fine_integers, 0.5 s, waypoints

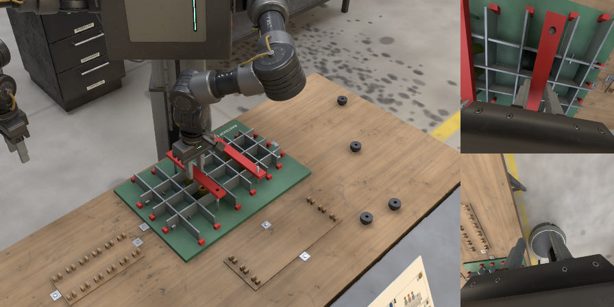R 421 -380 204, 0 0 -100, -70 -72 0, 50. L 384 74 98, 0 0 -100, 67 -74 0, 28. Base. Camera 1426 159 1124, -74 1 -68, 1 100 1
42052,-37959,20387,-29075,11837,35,4983,38422,7405,9833,29279,11287,7,2774,0,0,0

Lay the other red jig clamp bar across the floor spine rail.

42032,-37954,20397,-29076,11837,33,4983,38361,7438,7137,29279,11269,-3,0,0,1,-4
